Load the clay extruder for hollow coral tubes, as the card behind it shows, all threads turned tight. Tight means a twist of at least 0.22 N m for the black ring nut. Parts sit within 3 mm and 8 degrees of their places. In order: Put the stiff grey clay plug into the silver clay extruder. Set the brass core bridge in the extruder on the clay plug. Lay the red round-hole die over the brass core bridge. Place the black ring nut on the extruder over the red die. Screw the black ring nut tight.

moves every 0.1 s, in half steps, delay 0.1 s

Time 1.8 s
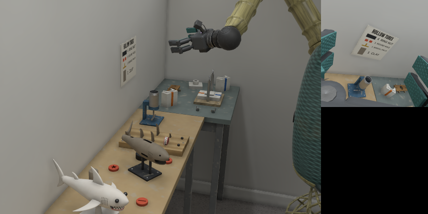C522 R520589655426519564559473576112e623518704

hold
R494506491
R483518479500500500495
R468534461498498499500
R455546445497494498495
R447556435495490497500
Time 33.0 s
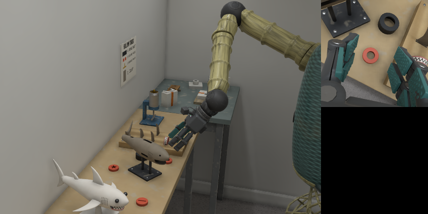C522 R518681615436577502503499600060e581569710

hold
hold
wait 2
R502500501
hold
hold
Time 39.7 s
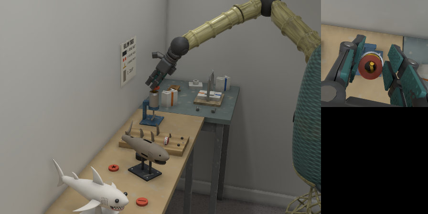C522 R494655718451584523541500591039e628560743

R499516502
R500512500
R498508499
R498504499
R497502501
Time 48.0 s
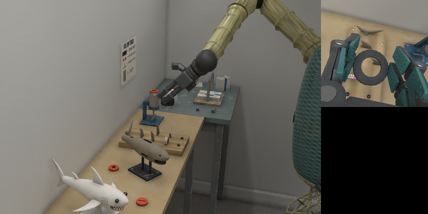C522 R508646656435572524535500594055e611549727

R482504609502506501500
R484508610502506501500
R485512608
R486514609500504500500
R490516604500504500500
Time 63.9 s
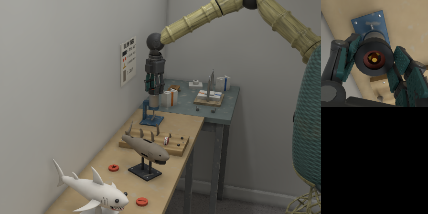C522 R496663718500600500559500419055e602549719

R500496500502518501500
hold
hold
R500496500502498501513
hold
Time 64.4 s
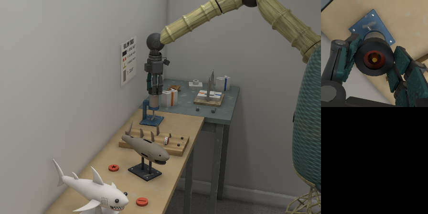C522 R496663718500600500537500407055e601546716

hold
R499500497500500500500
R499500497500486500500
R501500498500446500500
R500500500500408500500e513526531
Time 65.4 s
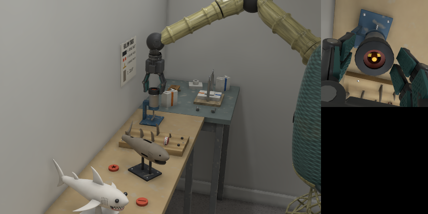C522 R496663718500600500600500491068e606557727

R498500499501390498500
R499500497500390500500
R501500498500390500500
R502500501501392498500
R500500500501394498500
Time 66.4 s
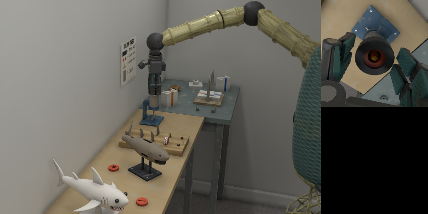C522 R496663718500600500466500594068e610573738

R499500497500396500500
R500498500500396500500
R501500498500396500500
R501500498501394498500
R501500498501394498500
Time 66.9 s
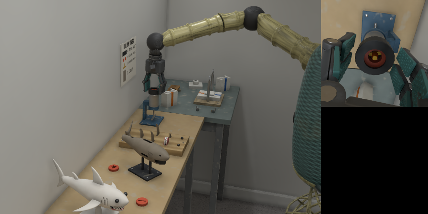C522 R496663718500600500403500525068e611579741

R498500499500394500500
R500500500500396500500
R501500498501396498500
R501500498501396498500
R498498499500394500500
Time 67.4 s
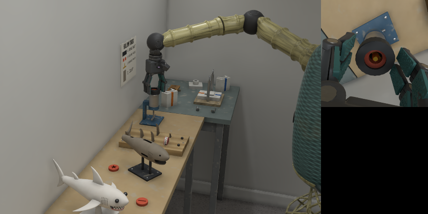C522 R496663718500600500420500440068e611583743

R498498499500394500500e502534511
R501500498501412498500e500554514
R500502500501452498500
R500502500500486500500
hold
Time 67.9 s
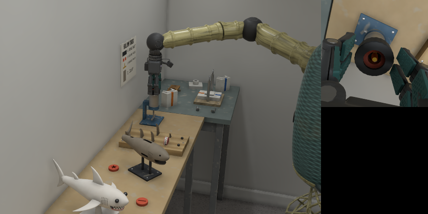C522 R496663718500600500487500401068e612591745

R501496496500500500476
hold
hold
hold
hold
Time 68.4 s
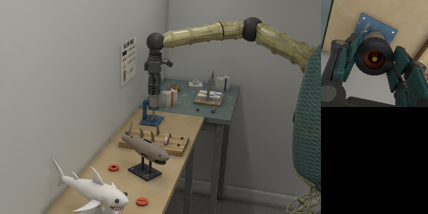C522 R496662718500600500488500401054e612591745

hold
R501502498500516500500e499488497
R500502500500558500500e496458488
R500502500500592500500
R500502500500604500500e500468490
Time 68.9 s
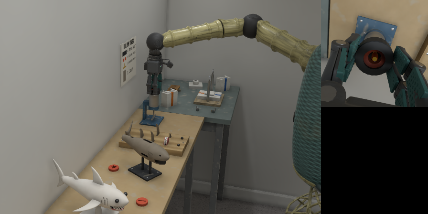C522 R496662718500600500461500408054e611587744

R500500500499606502500
R500500500501608503500
R500500500501608503500
R500500500501608503500
R500500500501606503500
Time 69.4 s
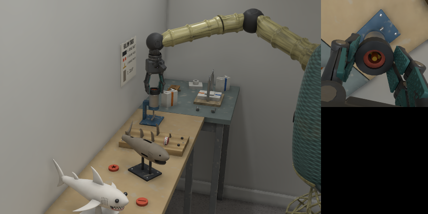C522 R495663717501600500402501482054e610580742

R500500500501606503500
R502500501501606503500
R502500501501606503500
R502500501501606503500
R503500499502608501500
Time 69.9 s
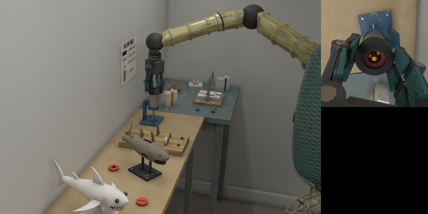C522 R495663718501600499431501572054e610575739

R503500499502608501500
R503500499502606501500
R503500499502606501500
R503500499502608501500
R503500499502606501500
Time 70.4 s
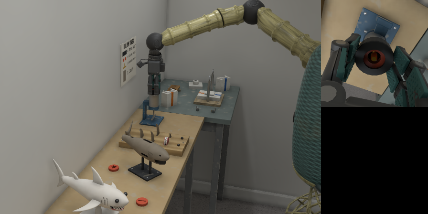C522 R495663718500600499523501597054e609569736

R503500499503606499500
R503500499503606499500
R503500499500608500500
R501500498500608500500
R501500498500610500500
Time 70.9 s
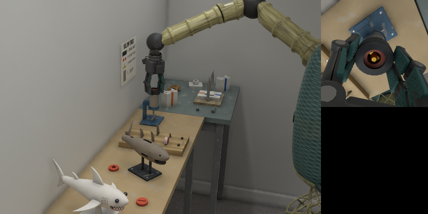C522 R495663718500600500594500533054e607561731

R501500498500610500500
R501498498500612500500
R501498498500612500500e485458458
R501498498500612500500
R501498498502612501500e476452443
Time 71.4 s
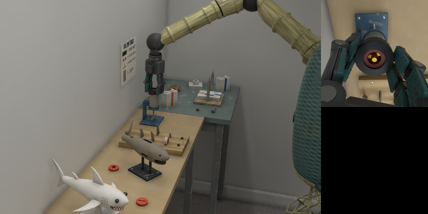C522 R496663718500600499570499429054e603550720

R501498498502596501500
R500498500502552501500
hold
hold
R500498500502500501514
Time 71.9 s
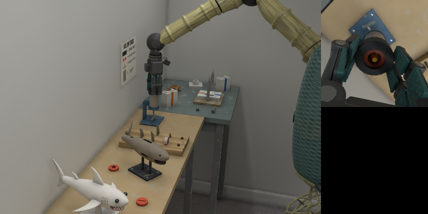C522 R496663718500600499533499406054e600545714

hold
hold
hold
R499500497501496498500
R501500498501464498500
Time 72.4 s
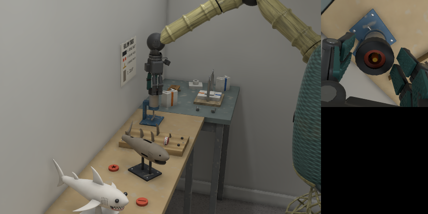C522 R496663718500600500534500406068e600545714

R501500498500420500500
R500500500498396499500
R499500502500392500500
R500500500501392498500
R501498498501392498500
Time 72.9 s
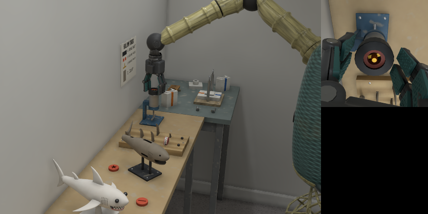C522 R496663718500600500591500457068e604552722

R499500497500392500500
R500500500500394500500
R500502500500392500500
R499500497500390500500
R501500498501392498500
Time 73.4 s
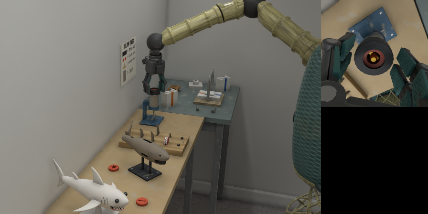C522 R496663718500600500578500562068e608563732

R500498500501392498500
R498500499499392497500
R499500497498392499500
R501500498500394500500
R501500498500394500500
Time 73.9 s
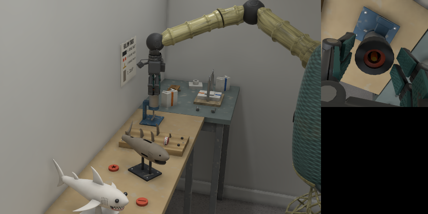C522 R496663718500600500499500600068e609569736

R500500500500396500500
R500500500500398500500
R501500498501398498500
R501500498501396498500
R499500497500394500500
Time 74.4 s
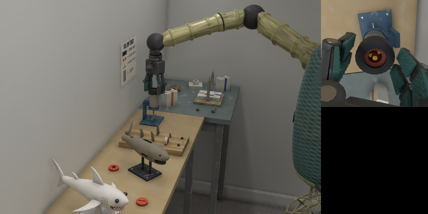C522 R496663718500600500412500547068e610577740

R498498499500396500500
R500500500501398498500
R498500499501398498500
R499500497501396498500
R501500498500396500500
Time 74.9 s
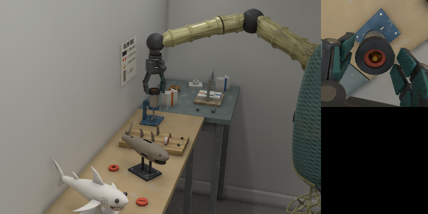C522 R495663718500600500407500464068e611581742

R501500498500408500500
R500498500500448500500
hold
hold
R501500498500502500476
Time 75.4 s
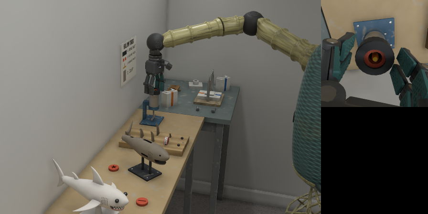C522 R496663718500600500438500422068e611584743

hold
hold
hold
R500500500501512498500
R500500500500550500500
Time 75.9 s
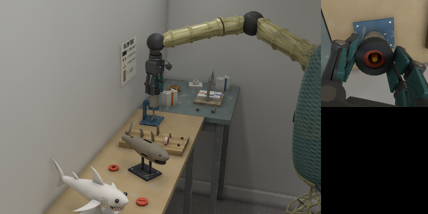C522 R496663718500600500437500422054e611584743

R500500500500586500500
R500500500500602500500
R500500500500602500500
R500500500500604500500
R500500500500604500500
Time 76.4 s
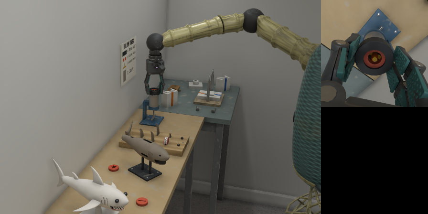C522 R495663717500600500400500492054e611580742

R500500500500602500500
R502500501502602501500
R502498501502604501500
R502498501502604501500
R503498499502602501500
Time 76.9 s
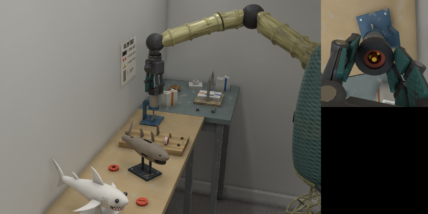C522 R495663718501600500437501577054e610575739

R503498499502604501500
R503498499502604501500
R503498499502602501500
R503498499502602501500
R503498499502602501500e495466479
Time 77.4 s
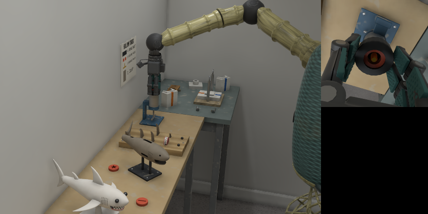C522 R495663718500600499536500593054e608568735

R503498499502602501500
R503498499502604501500
R503498499502604501500
R503498499502602501500
R501498498502602501500
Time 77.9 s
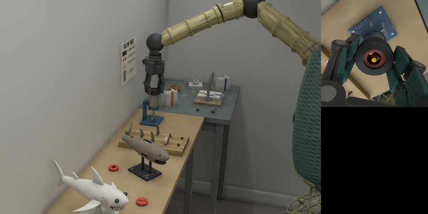C522 R495663718500600500594500533054e607561731

R501498498502604501500
R501498498502602501500
R501498498501600503500e488462465
R501498498501590503500
R501498498502574501500
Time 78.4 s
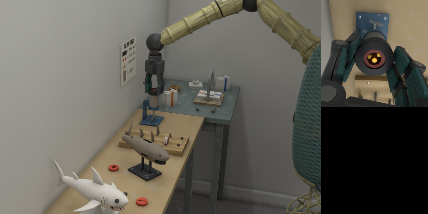C522 R495664718500600499582499443054e604553723

R501498498502554501500
R501496498502536501500
R500496500502522501500
hold
hold
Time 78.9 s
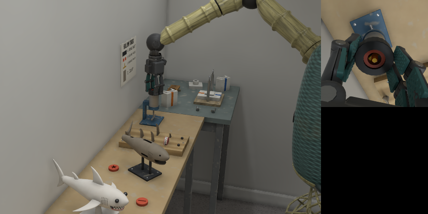C522 R496664718500600500560499420054e602549718

R500496500502508501518
hold
hold
R501500498
R501494498500502500505
